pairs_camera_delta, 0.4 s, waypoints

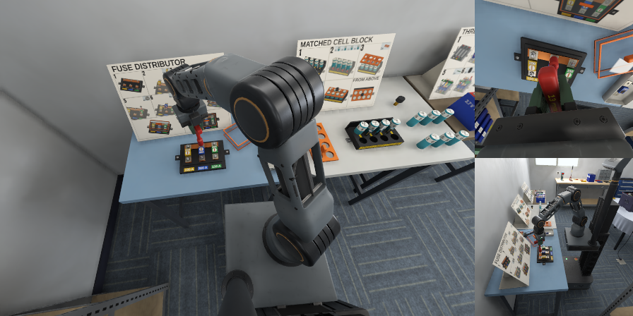R -151 -112 645, 1 51 86, 85 -45 26, 20. Base. Head -4 60. Camera 649, 0 -50 -87

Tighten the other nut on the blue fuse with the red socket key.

position x=+0 y=+0 z=-1 rotation rx=-0.1 ry=-27.9 rz=-47.8 grip=-20 | base forward=+0 left=+0 turn_left=+0.0 | head pan=+0.1 tilt=-0.1
